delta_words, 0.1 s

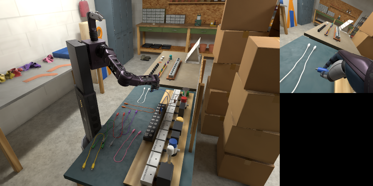R 94 731 1311, -27 95 15, 48 0 88, 2, tips 13 29 105, 13 50 106, 6 38 52, -8 36 47, -18 35 43. Base. Camera 838, -1 50 87, 100 2 0

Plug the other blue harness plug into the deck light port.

R right 15 up 7 near 39 tipnear 5 ccw 1 tipright 9 close 2t502518493i503484493m500499501r500500500l500500500 B500500500
